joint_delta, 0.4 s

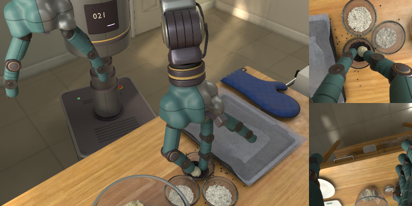R joints 3 36 -2 97 -26 48 -77, 700 -277 208, 0 0 -100, 0 100 0, 202, tips 0 -119 232, 37 116 235, 0 116 235, -37 116 235. L joints -14 84 -11 36 -18 50 117, 1002 -7 51, 28 3 -96, 10 -100 0, 16, tips 0 22 231, 37 -164 206, 0 -22 250, -37 -164 206. Torso joints 228. Camera 1385 -302 662, -69 31 -66, 42 91 0

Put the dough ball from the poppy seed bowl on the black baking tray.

R500500500499500500500500 L501503500498500499500497t500488496i500500500m500496501r500500500
